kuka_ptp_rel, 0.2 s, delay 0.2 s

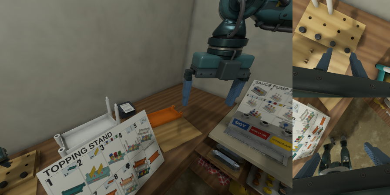R joints 132 41 -102 105 -55 98 -117, 383 -163 1264, 0 0 -100, 0 -100 0, 110. L joints 111 104 -125 113 54 -67 68, 350 568 973, 29 35 -89, 75 -66 -2, 44. Torso joints 480. Base. Camera 119 1 1431, 86 1 -51, 1 -100 0

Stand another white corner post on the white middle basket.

L: PTP_REL {A1 -2.31, A2 -6.08, A3 -1.82, A4 -12.68, A5 6.12, A6 6.59, A7 -2.46}
